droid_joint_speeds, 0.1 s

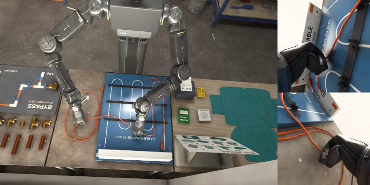R joints 56 54 -89 84 49 -28 30, 553 -276 3, 1 -3 -100, 93 36 0, 0, tips 15 31 91, 16 44 92, 5 37 53, -9 34 48, -18 34 43. L joints 47 19 -70 75 14 -58 26, 610 77 24, 19 34 -92, -87 49 1, 0, tips 14 -32 91, 16 -45 92, 6 -36 54, -8 -34 49, -18 -34 44. Torso joints 782. Base. Camera 914 -16 1137, -46 6 -89, -3 100 9

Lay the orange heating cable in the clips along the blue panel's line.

[0.25, 0.20, 0.03, 0.38, 0.17, -0.30, -0.04, 0.99, 0.000, 0.000, 0.000, 0.000, 0.000, 0.000, 0.000, 0.000, 0.000, 0.000, 0.000, 0.000, 0.000, 0.000, 0.000, 0.05, 0.06, 0.04, 0.15, 0.07, -0.13, -0.05, 1.00, -0.010, 0.032, 0.015, -0.011, -0.023, 0.016, 0.000, 0.000, 0.000, 0.000, 0.000, 0.000, 0.000, 0.000, 0.000, 0.001, 0.000, 0.000, 0.00]
